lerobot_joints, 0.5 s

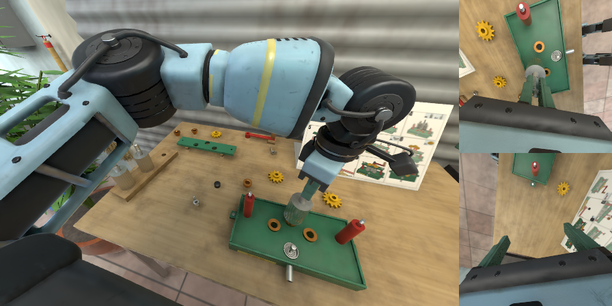R joints 2 135 38 93 129 -89 88, 491 -349 308, -1 -1 -100, 86 51 -1, 110. L joints 141 -2 -97 83 -69 85 -37, 454 -87 185, 0 0 -100, -87 49 0, 12. Torso joints 365. Base. Head 17 41. Camera 210 25 474, 72 22 -66, 29 -96 0
{"right_j1.pos": 1.6, "right_j2.pos": 135.2, "right_j3.pos": 38.3, "right_j4.pos": 93.0, "right_j5.pos": 128.6, "right_j6.pos": -89.4, "right_j7.pos": 87.8, "right_grip.pos": 100, "left_j1.pos": 140.5, "left_j2.pos": -1.7, "left_j3.pos": -97.4, "left_j4.pos": 82.7, "left_j5.pos": -68.7, "left_j6.pos": 85.3, "left_j7.pos": -37.0, "left_grip.pos": 11, "t1.pos": 365.3, "forward.pos": 0.0, "left.pos": 0.0, "turn_left.pos": 0.0, "pan.pos": 17.1, "tilt.pos": 41.2}

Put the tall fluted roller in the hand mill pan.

{"right_j1.pos": 1.7, "right_j2.pos": 135.2, "right_j3.pos": 38.3, "right_j4.pos": 93.1, "right_j5.pos": 128.6, "right_j6.pos": -89.4, "right_j7.pos": 87.9, "right_grip.pos": 100, "left_j1.pos": 139.8, "left_j2.pos": -1.7, "left_j3.pos": -97.9, "left_j4.pos": 83.2, "left_j5.pos": -69.4, "left_j6.pos": 84.6, "left_j7.pos": -36.6, "left_grip.pos": 0, "t1.pos": 365.4, "forward.pos": 0.1, "left.pos": 0.0, "turn_left.pos": 0.0, "pan.pos": 17.1, "tilt.pos": 41.2}
